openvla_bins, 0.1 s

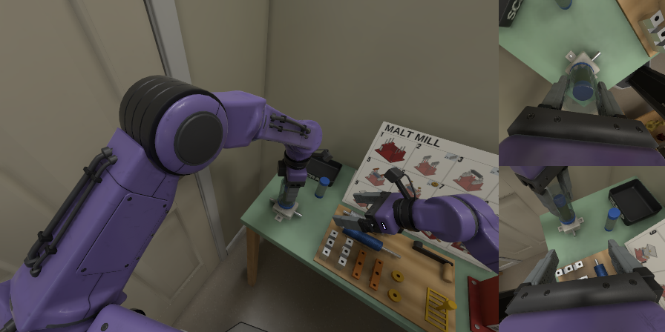R 269 115 541, -47 11 88, 75 -48 46, 94. L 126 74 637, 0 70 72, 0 72 -70, 55. Base. Camera 623, 0 -70 -72

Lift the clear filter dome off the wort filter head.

128 128 128 128 128 128 168 128 128 128 128 128 128 124 128 128 128
